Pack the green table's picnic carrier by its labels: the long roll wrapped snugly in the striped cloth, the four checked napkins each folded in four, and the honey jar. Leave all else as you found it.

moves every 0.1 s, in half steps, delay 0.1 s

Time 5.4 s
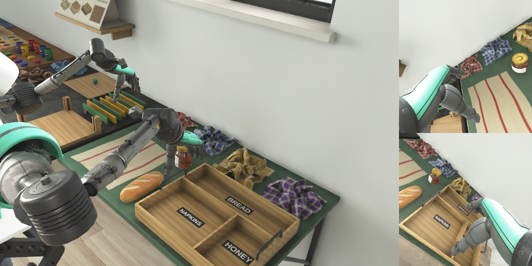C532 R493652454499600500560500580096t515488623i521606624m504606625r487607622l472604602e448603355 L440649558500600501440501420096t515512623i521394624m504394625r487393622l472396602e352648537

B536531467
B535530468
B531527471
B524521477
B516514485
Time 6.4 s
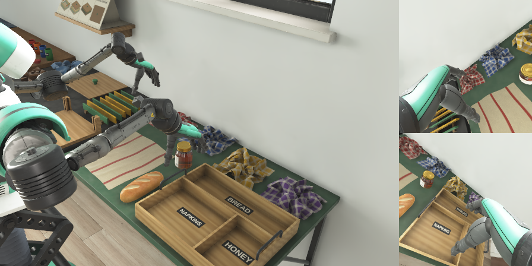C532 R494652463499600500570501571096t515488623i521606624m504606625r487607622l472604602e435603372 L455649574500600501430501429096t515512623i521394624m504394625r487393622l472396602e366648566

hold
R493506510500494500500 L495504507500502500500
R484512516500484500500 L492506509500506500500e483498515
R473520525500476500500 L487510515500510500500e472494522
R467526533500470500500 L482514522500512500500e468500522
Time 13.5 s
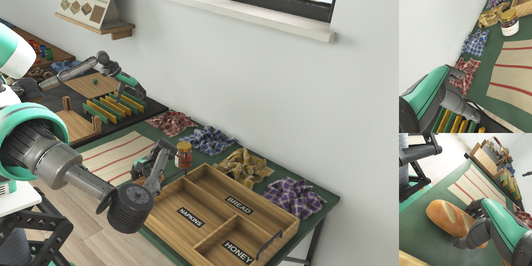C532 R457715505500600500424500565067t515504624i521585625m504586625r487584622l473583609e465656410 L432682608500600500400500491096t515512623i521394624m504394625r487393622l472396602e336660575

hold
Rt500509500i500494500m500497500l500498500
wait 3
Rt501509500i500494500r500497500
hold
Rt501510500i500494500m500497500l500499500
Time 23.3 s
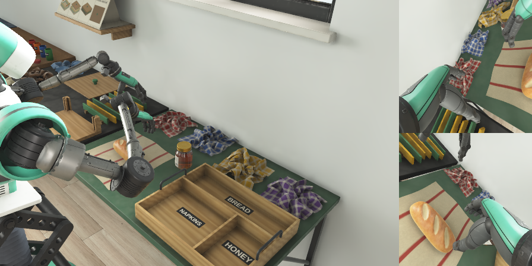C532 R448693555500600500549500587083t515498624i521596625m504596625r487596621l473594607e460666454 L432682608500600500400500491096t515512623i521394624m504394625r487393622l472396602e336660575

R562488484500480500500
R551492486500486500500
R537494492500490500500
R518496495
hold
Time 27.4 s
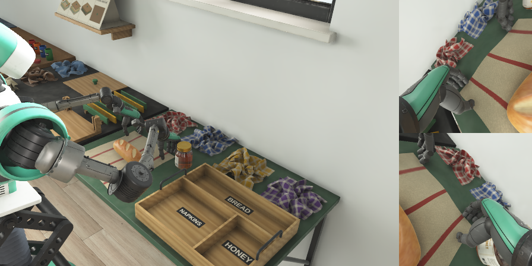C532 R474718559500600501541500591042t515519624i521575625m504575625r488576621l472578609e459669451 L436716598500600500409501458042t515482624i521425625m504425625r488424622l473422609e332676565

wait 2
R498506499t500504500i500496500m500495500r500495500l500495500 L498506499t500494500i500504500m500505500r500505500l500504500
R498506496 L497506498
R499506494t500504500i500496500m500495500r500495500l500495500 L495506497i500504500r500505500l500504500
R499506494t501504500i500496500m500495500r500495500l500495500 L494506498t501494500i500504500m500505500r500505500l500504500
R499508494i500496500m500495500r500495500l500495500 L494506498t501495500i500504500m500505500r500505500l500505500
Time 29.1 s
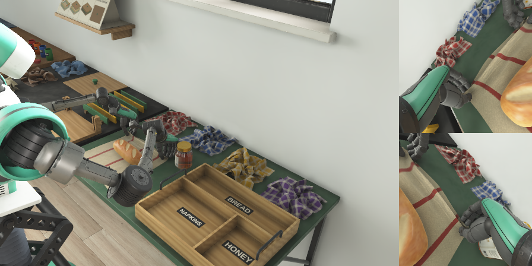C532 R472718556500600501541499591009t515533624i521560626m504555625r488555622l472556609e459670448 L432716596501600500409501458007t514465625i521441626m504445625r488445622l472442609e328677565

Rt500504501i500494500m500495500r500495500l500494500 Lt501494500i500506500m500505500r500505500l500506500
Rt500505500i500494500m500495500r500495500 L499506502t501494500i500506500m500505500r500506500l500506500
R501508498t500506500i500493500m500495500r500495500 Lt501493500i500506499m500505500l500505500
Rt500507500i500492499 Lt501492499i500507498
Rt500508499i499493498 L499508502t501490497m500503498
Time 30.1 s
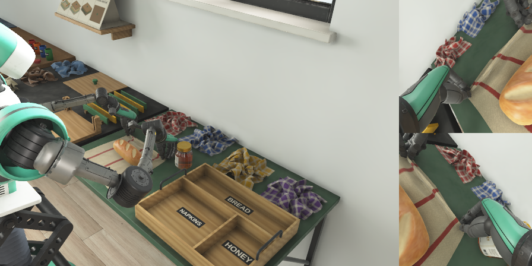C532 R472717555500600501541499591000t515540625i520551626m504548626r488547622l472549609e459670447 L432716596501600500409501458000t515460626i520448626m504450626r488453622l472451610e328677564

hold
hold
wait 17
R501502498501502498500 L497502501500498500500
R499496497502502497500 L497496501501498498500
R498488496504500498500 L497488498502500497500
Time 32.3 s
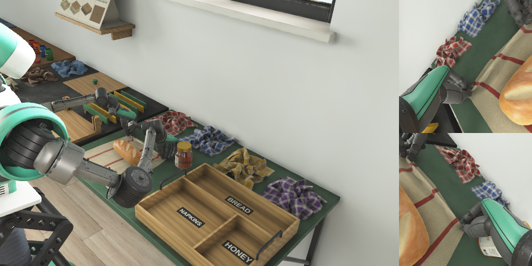C532 R472717555500600502542498591000t514541625i520551626m502546626r488547622l472549609e459670447 L432716596501600500410501457000t516459625i523448626m504450626r488453622l472451610e327677564

R497480498505500496500 L498480496503500495500
R495478497511502495500m502496497 L495480494506500492500
R495480494513502495500 L493482493506500487500
R493482493515500493500 L491482492506500485500
R490482490516498491500 L490480490507500483500
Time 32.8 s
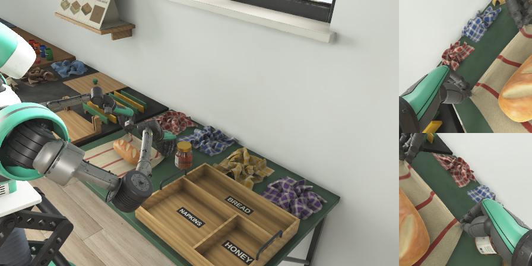C532 R471713554504600509542491590000t514544624i521552626m505545625r488547622l472549609e460671443 L431712595507600504410509457000t516459625i523448626m504450626r488453622l472451610e323677564

R490482490516500491500 L488482489509500484500
R490482490515500493500 L489482488507500486500t503469485
R491484492512500496500 L492484490505500489500
R495490494507500497500 L493490493503500492500
R498496496504500498500
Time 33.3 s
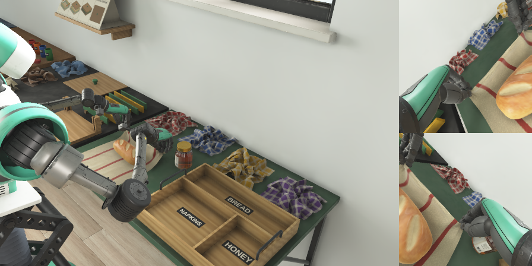C532 R469708552510597522541475588000t514544624i521552626m506545625r488547622l472549609e459672435 L429707593522597511412524458000t516458625i523448626m504450626r488453622l472451610e314679562

L498498499
hold
hold
hold
hold
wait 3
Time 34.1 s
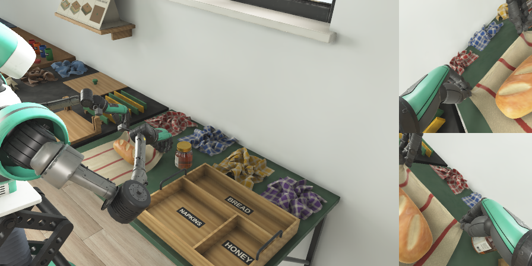C532 R469708552511597523541474588000t514544624i521552626m506545625r488547622l472549609e459673434 L428707592522597511413525458000t516458625i523448626m504450626r488453622l472451610e313679562

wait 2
R497494498503498499500 L498494496502500497500
R492488494504498498500 L495488494503502495500
R487482486507498497500 L489480488503502492500
R484478484511496495500 L485476483505504489500
R481478482511496495500 L484478481506504487500
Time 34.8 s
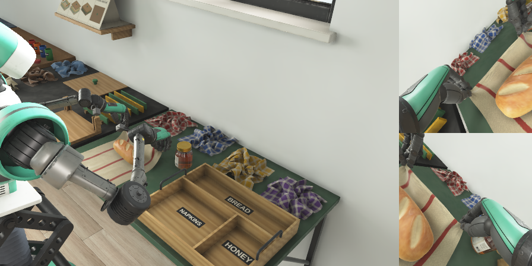C532 R467705551512596526539471587000t514544624i521552626m506545625r488547622l472549609e459673432 L427704591526596512413529459000t516458625i523448626m504450626r488453622l472451610e311679561

R478480480511496495500 L480482479506504487500
R475488476513496495500 L480488476506504487500
R475492476513496495500 L478492475506504487500
R475496476513496495500 L477496474504504488500
R475498476513496495500 L475496476504504488500
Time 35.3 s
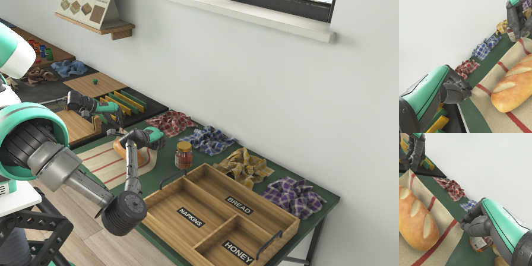C532 R461701546515592537535460585000t514544624i521552626m506545625r488547622l472549609e458673422 L423700586537591517416541464000t516458625i523448626m504450626r488453622l472451610e300679558

R474500475513496495500e490500462 L477498477506504487500
R474500475512496496500e489498463 L477500477506504487500
R475506476511496495500 L477506477505504489500
R477510477511496495500 L478510475502504489500
R478516475509496497500 L479516478502504489500
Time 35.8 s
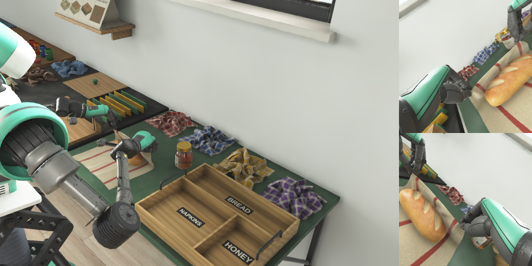C532 R455701540518586548530449580000t514544624i521551626m506545625r488547622l472549609e454674412 L417700580548586519420552470000t516458625i523448626m504450626r488453622l472451610e290678552

R480518476509496497500 L479518478504504491500
R480522479509496497500 L480520479503504492500
R480522479509496497500 L482522480504504491500
R482524480509496497500 L481524482502504489500
R483524483509496497500 L483524483503504492500
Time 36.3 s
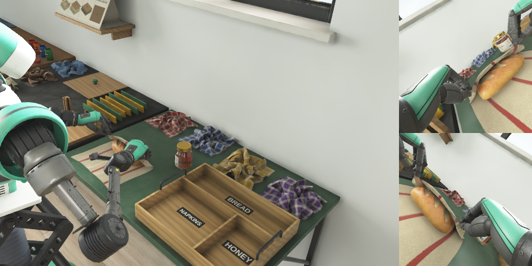C532 R450705534519581556525441577000t514544624i521551626m506545625r488547622l472549609e447677404 L412704574556580520424559474000t516458625i523448626m504450626r488453622l472451610e282679544

R486520488507496497500 L486520488502504494500
R492516490506496499500 L491516492502502494500
L495508497
R498504499
L500500500
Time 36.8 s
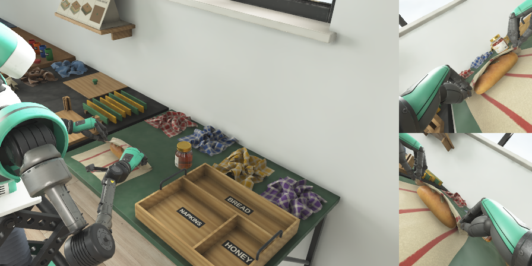C532 R447710531518577562522436574000t514544624i521551626m506545625r488547622l472549609e440680399 L409709571561577520427564477000t516458625i523449626m504450626r488453622l472451610e279680538

hold
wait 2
R498506496 L497506498500502500500
R497512493 L493512495
R496514492501500498500 L492516497
R496514492 L491518496
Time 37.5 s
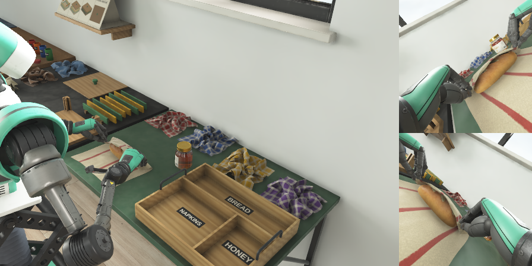C532 R446711530518577561522436574000t514544624i521551626m506545625r488547622l472549609e439680399 L408710571562576519427565478000t516458625i523449626m504450626r488453622l472451610e279679538

R496510495 L491522496
hold
L498502503500500500500
L498502503
R499496504
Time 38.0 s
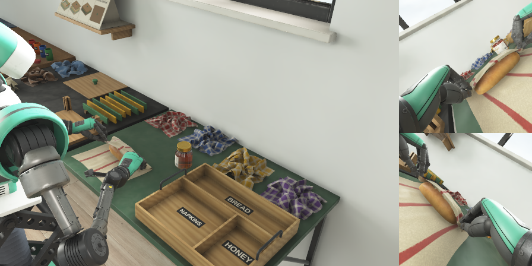C532 R446713529518576562522435573000t514544624i521551626m506545625r488547622l472549609e437681398 L409709571563575521428566479000t516458625i523449626m504450626r488453622l472451610e279679537

hold
hold
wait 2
Rt504524488i498483492r500501500l500501500 Lt503472486i497516493m500509495r500499500l500499500
Rt502510494i499494497m498504499r499508501l500506500 Lt501486493i498503498m500499497r499492500l499495500
Rt501490500i500510500m499515501r499515501l498516501 Lt500507498i500490499m500491498r499482500l499485501
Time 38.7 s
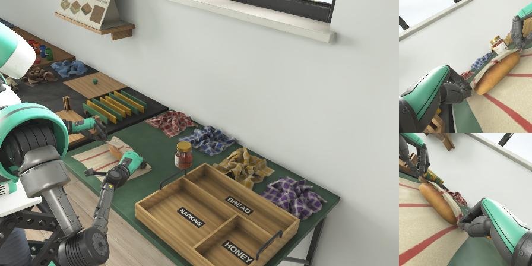C532 R446713529518576562522435573000t515544624i522551626m506545625r488547622l472549609e437681398 L409709571563575521428566479000t515459625i522448626m504450626r488453622l472451610e279680537

Rt500481501i498517500m499521502r500518500l499523500 Lt500518500i503484499m501485500r499480500l500478500
Rt501476502i499517500m499517501l500516500 Lt499521501i501483499m500481501r501487500
Ri499512499m499513500r501508499 Lt500515501i500489500m500487501r501491500l501491499
Rt500493500i500504499r500506500l501503499 Lt500505500l501496499
Rt500499500 Lm500499500
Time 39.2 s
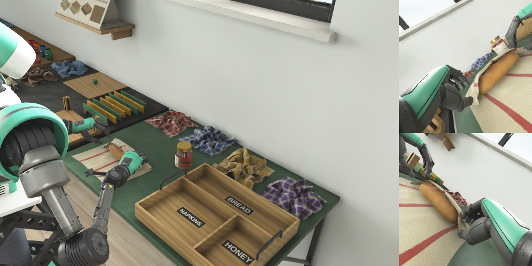C532 R446713529518576562522435573029t515524624i521569626m504566625r487566622l472571610e437681398 L408709571563575521428566479031t515476624i521430625m504431625r487432622l472429610e279679537

Rr500503500 Li500501500
hold
hold
Rt499501500
hold
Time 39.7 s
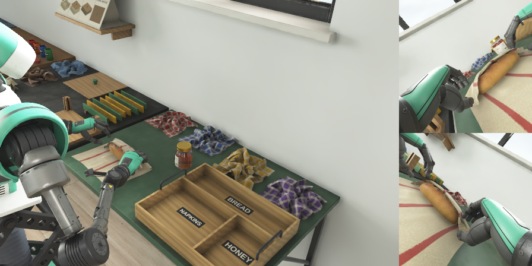C532 R446713529518576562522435573032t515523624i521570625m504570625r487570622l472572609e437681398 L408709571563575521428566479032t515477624i521430625m504430625r488429622l473427609e279679537

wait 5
R498500503
hold
hold
R499500502
hold
L496504502
R498492496497496501500 L489502502497502505500
R499484487492492502500 L480500501496506509500
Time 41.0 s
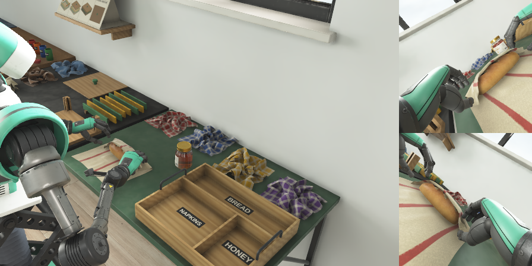C532 R446713530518576562521436573031t515524624i521570625m504570625r487570622l472572609e437681398 L408709571563575520428566479032t515477624i521430625m504430625r488429622l473427609e279679537

R493476475486488503500 L470492494495512514500
R488472465482484505500 L461488483492518519500
R484476467481480504500 L463486479494520520500
R485484475482478502500 L472488481498522520500
R486488481483476500500 L481492482501526520500
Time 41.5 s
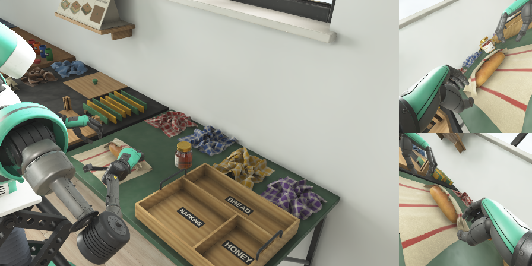C532 R443708523510584554513445583031t515524624i521570625m504570625r487570622l472572609e451665395 L400707568554583510418555485032t515477624i521430625m504430625r488429622l473427609e272661551

R487490484482474498500 L485492483502526518500
R487492486484476499500 L484492484501524516500
R487492486486480500500 L482492488500520514500
R485492487487482498500 L481494492501516513500
R483492486487478498500 L483492486503518514500
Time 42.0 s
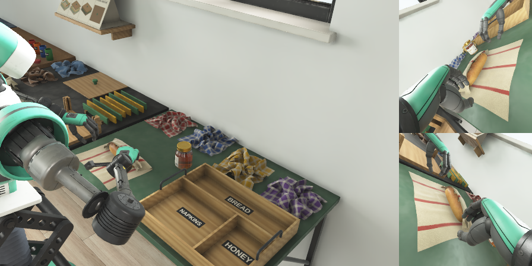C532 R439706518500591541493459591031t515524624i521570625m504570625r487570622l472572609e461651397 L395706563540592501409540506032t515477624i521430625m504430625r488429622l473427609e276638566

R481494485484476499500 L483492476500524517500
R480494486481474499500 L484490474500528517500
R480494486481474499500 L485492475500528517500
R481494489481474499500 L489494478502528518500
R480496491482474498500 L489494480502528518500
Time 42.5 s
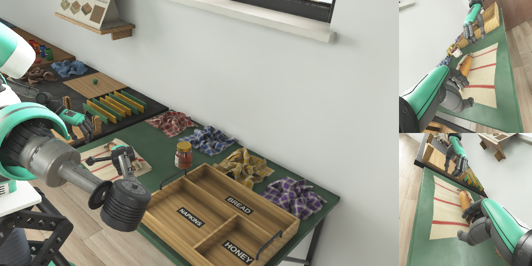C532 R434704514495596526471474592031t515524624i521570625m504570625r487570622l472572609e465644400 L389704558525597495407526527032t515477624i521430625m504430625r488429622l473427609e276634567

R478498492482472498500 L489496480503526517500
R478498492483472496500e514496529 L489498480504526515500
R477502491485472494500 L490504479505528513500
R475508490487472491500 L490508479507528515500
R475516495487472491500 L493514478508528513500
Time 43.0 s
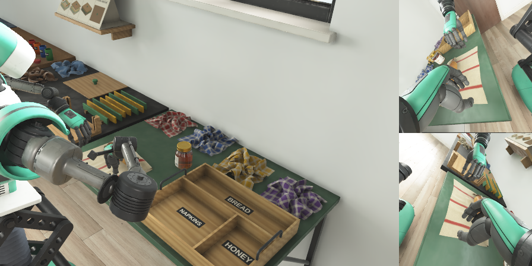C532 R429704511494599511450487586031t515524624i521570625m504570625r487570622l472572609e468643407 L386704553511599495414512549032t515477624i521430625m504430625r488429622l473427609e280639569

R477518499488474492500 L496518481508526513500
R483516500489478495500 L499518487506522512500e526526511
R487514501492484494500 L501514491504516508500
R494508501495492497500 L501508496502510504500
hold
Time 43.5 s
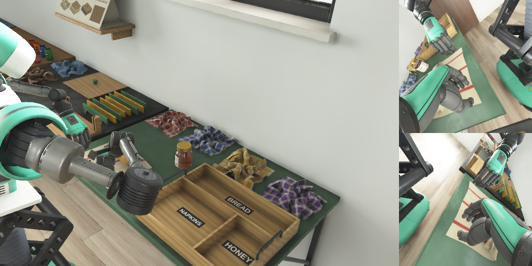C532 R424709510500600500432500573031t515524624i521570625m504570625r487570622l472572609e470646416 L385708549500600500426500567032t515477624i521430625m504430625r488429622l473427609e286646571

hold
hold
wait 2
L502500501
hold
hold
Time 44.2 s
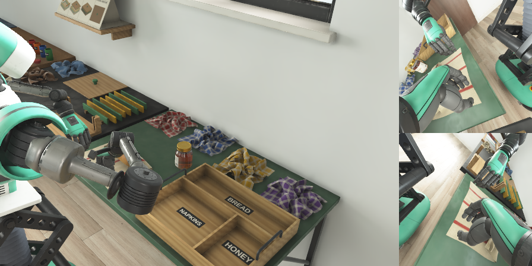C532 R424709510500600500431500573031t515524624i521570625m504570625r487570622l472572609e470647416 L385709549499600500426499568032t515477624i521430625m504430625r488429622l473427609e287647571

hold
R501506498 L500504500
R499512497 L500510500
R498518496 L498516499
R498522496 L498520499
R498524496 L500522500501500498500
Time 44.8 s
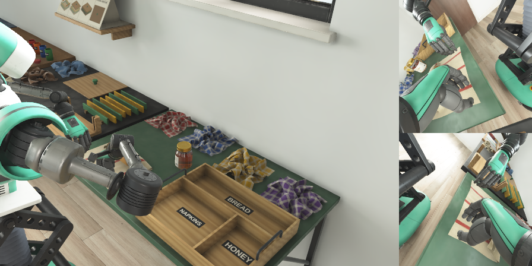C532 R423712509500600500431500573031t515524624i521570625m504570625r487570622l472572609e470647416 L385711549499600500426500568032t515477624i521430625m504430625r488429622l473427609e287648571

R497524498 L500522500
R497520498 L498518499
R498514496 L498512499
hold
hold
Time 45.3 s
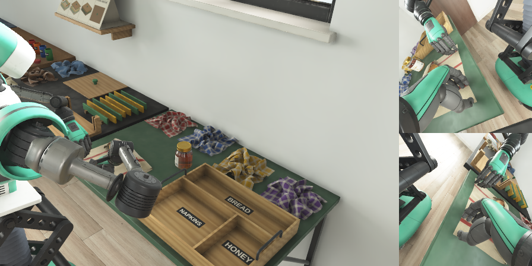C532 R423717509500600500432500573031t515524624i521570625m504570625r487570622l472572609e469649416 L385716549500600500426500568032t515477624i521430625m504430625r488429622l473427609e287650571

hold
R500500500 L500502500
R500504500
L500504500
R500504500 L500504500
R500506500 L500506500
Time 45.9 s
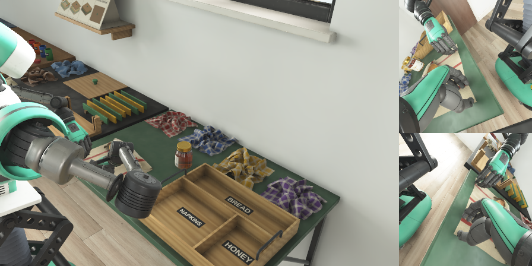C532 R423717509500600500432500573031t515524624i521570625m504570625r487570622l472572609e469650416 L385716549500600500426500568032t515477624i521430625m504430625r488429622l473427609e287650571

L500506500
R500504500t501500500i500500501
hold
Ri500501501
Li500499500
Rt500501500
Rt500505500i500495500m500495500r500495500l500495500 Lt500495500i500504500m500505500r500506500l500505500
R500506500 L503504499
R499506502t500505500i500494500m500495500r500495500l500495500 Lr500506500l500505500
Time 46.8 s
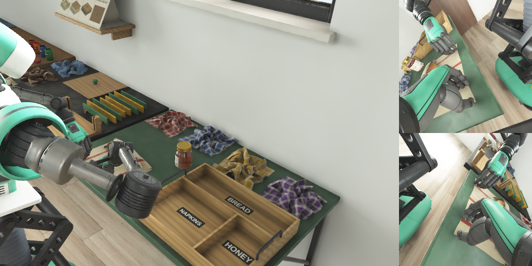C532 R423717509500600500431500573030t515524624i521568626m504569625r487570622l472572609e469650416 L385717549500600501426500568031t515476624i521431625m504431625r488430622l473428609e287650570

R499506502t500504500i500494500m500495500r500495500l500495500 L501504498t500495500i500504500m500505500r500506500l500505500
R499504502t500504500i500494500m500495500r500495500l500495500 L502504497i500505500m500505500r500506500l500505500
R500506500t500504500i500493499m500495500r500495500l500495500 Lt500495500m500505500r500506500l500505500
R500506500t500504500i500492499m500495500r500495500l501495500 L502504497t500495500i500505500m500505500r500506500l500505500
R499506502t500504500i500494499m500495500r500495500l501495500 Lt500495500i500506500m500505500r500506500l500505500
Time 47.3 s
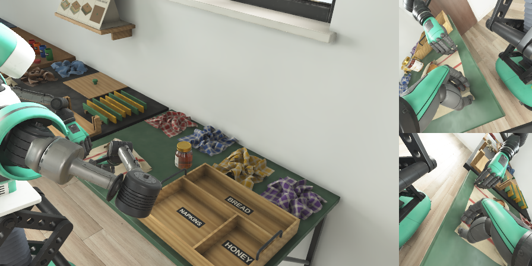C532 R422717510500600501431499573015t515531624i521562626m504561625r487561622l472563609e469650417 L386717548500600501426500568018t515470625i521436626m504439625r488440622l472437609e288651571

Rt500504500i500499500m500495500r500495500l500495500 L501504498t500495500i500506500m500505500r500506500l500505500
R500504500t500504500m500495500r500495500l500496500 L503504499t500495500i500507500m500505500r500506500l500505500
R499504502t500505500m500495500r500495500l500496500 L504506498t500494500i500507500m500505500r500506499l500505500
R498506503t500505500i500501500m500495500r500495500l500495500 Lt500494500i500507500m500505500r500506499l500505500
Rt500505500m500494500r500495500l500495500 L500504500t500494500i500508499m500506500l500505500
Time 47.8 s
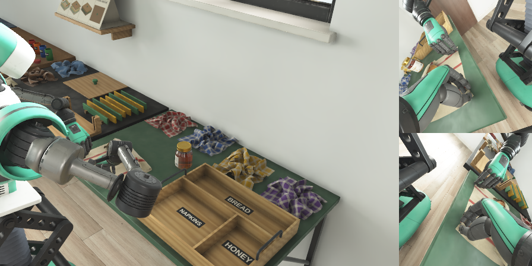C532 R421717510500600500432500573004t515537624i521558625m504553626r487554622l472556609e469651418 L387717547500600500426500568004t515464625i521444626m504446626r487449622l472444609e289652571

R499504502t500506500m500494500r500495500l500495500 Lt500493500i500508498m500506500r500502500l500505500
Rt500507500l500496500 Lt500493499
Rt500507499m500498499 L499506502t501492497i499506498m500503498
Rt500508497i500496499m501496498 Lt502480492i498511495m501507496
Rt502519492i499490497m501493496 Lt504470487i497516493m501509495
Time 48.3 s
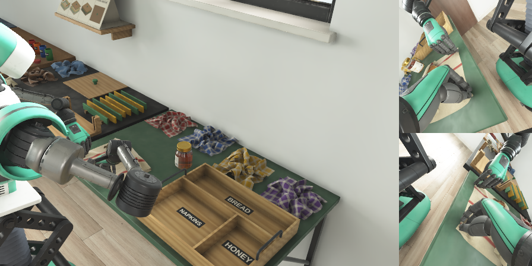C532 R421717511500600500431500573000t515540626i521560626m503549627r487548622l472549609e469651418 L387717547501600500427500568000t514461626i522450626m503450627r487453621l472450609e289652571

Rt503528487i499484494m501490495 Lt505467485i497517492m501511495
Rt503530486i499484494m501489495
Rm502490495 Lm502511495
hold
hold
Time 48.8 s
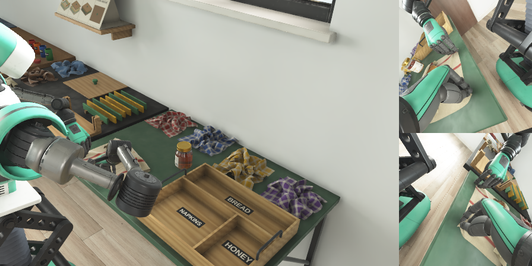C532 R421717511500600500431500573000t516546624i521558625m502547626r487547622l472549609e469651418 L387717547501600500427500568000t513456624i522454624m501449626r487453621l472451609e289652571

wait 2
L497504501
R501500498 L497498501
R502494497499500502500 L498492503
R506484499 L499480504499500502500
R506472502 L503470507499498502500
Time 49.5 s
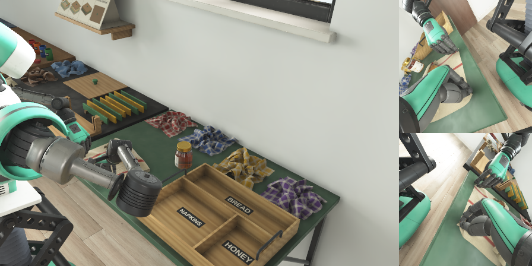C532 R421717511500600500431500573000t518546624i522558625m505548626r487547622l472549609e469651418 L387716547500600500426500568000t513454623i523454624m503447628r487453621l472451609e289652571

R508468503500502500500 L506468509
R510470507500504500500 L508470510499496502500t505478488
R512472508 L509472511
R513472509499504502500 L511472512500498500500t502506502i499498501m501501499r500498500
R512476508 L506478512500498500500i499496501m501500498r500496500l500497500
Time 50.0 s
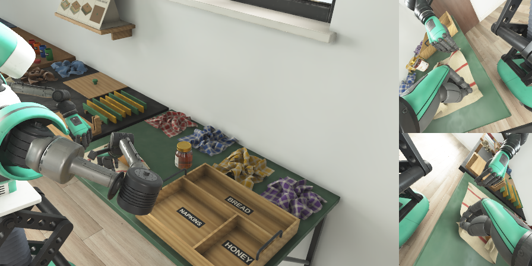C532 R424709512500600500433500574000t518546624i522558625m505548626r487547622l472549609e470648418 L388708550499600500425500566000t513451622i522454624m503450627r487453621l472451609e289650572

R508484506 L506484509
R503492502 L504490505t503496499i498502499m501503498
Lt503492497i499505498m500505498
Lt502499499i500502499m500503498
Lt502504500i501499500m500502498
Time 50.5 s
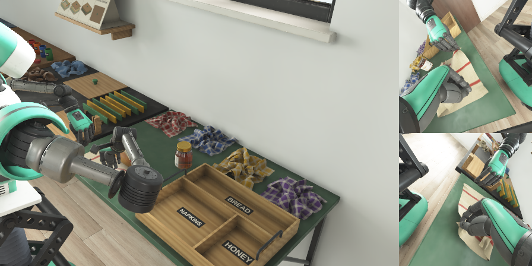C532 R425706513499600500434500575000t518546624i522558625m505548626r487547622l472549609e470647418 L390705552499600500424500565000t512451623i521451625m504447627r487449621l472448609e290649572

Lm500502499
Lt502502500i500500501
Lt501501500i500499501
Lt501507502i502492503m500503497r500501500
Lt499521504i502475504m501511484r502508492l502503498
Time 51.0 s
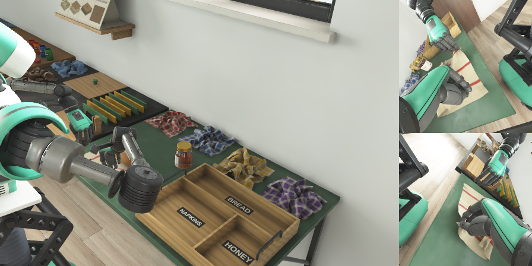C532 R425706513499600500434500575000t518546624i522558625m505548626r487547622l472549609e470647418 L390705552499600500424499565000t512453622i522450625m503448626r487449621l472448609e290649572

Lt498540504i497454501m502512465r503517472l509513485
Lt498545502i495452497m500505456r503513454l510517466
Lt501541497i494465495r501503457l506509458
Lt503525496m501494484r500495476l500501468
Lt502513497i497494498m501498496r499497492l498497482
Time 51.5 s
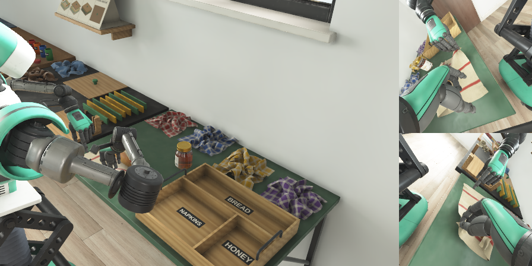C532 R425706513499600500434500575000t518546624i522558625m505548626r487547622l472549609e470647418 L390705552499600500424499565057t512500626i519400626m504458581r491465576l481464579e290649572

Lm501499497l500499496
Lt500494501i498501500m501500498r499498497l500499497
L499500497t501489501i499507502
L501500496t501488501i499511502r500498498
L500500493t501487500i500511500m500501499l500500499
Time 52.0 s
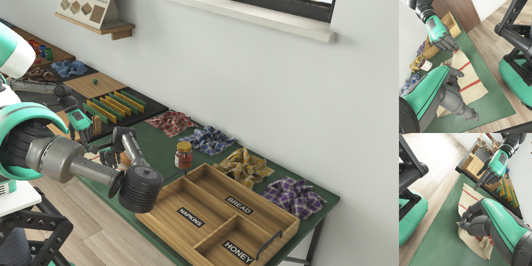C532 R425706513499600500434500575000t518546624i522558625m505548626r487547622l472549609e470647418 L390705552499600500424499565068t514509624i516396625m506455576r490461567l479461561e290649572

L498502492t500487500i499507499
L498502492501502498500t500487500
L500502493t500487500i499505499
L501502491500502500500t501488500i500510500
L501504491500502500500t500490500i500511500
